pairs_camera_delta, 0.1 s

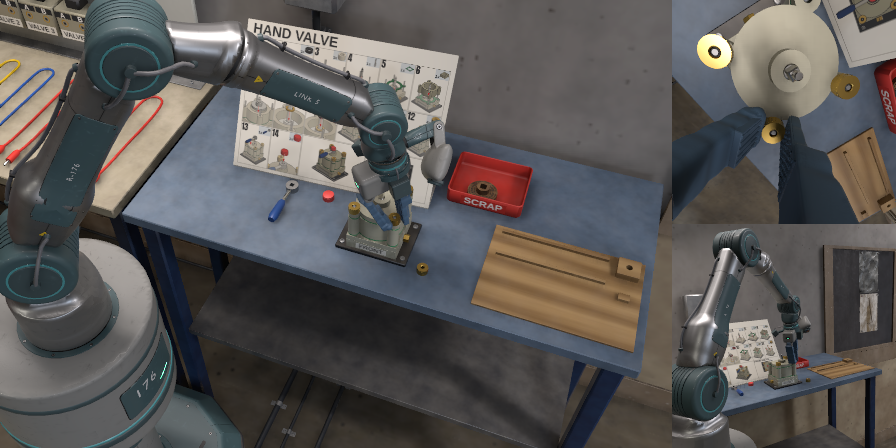R 113 -15 1280, 19 60 78, 91 -41 9, 19. Base. Camera 1055, -1 -67 -75

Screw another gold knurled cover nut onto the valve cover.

position x=+2 y=+5 z=-1 rotation rx=+0.2 ry=+18.6 rz=+20.9 grip=-19 | base forward=+0 left=+0 turn_left=+0.0
